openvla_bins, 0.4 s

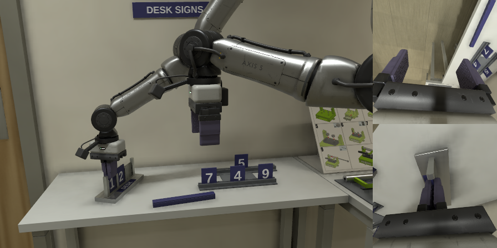R -234 150 899, 4 97 22, -96 -3 29, 3. L 39 18 619, 3 98 22, -13 -21 97, 94. Base. Camera 413, -3 -98 -22

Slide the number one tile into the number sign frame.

128 128 128 128 128 127 59 128 128 128 128 128 128 255 128 128 128
